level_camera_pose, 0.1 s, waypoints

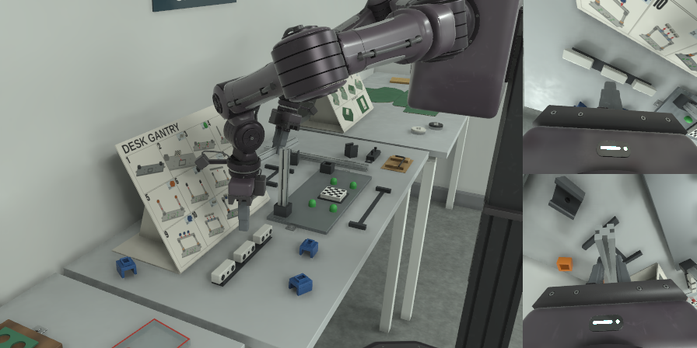R 60 540 1485, -22 95 -24, 48 -11 -87, 19. L -28 526 969, 0 100 0, 13 0 99, 0. Base. Camera 1399, 1 39 92, 100 -2 0
R515635621478595476548489413019 L493631492500600500513500599000 B500500500

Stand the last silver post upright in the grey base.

R524629622497600494495494400000
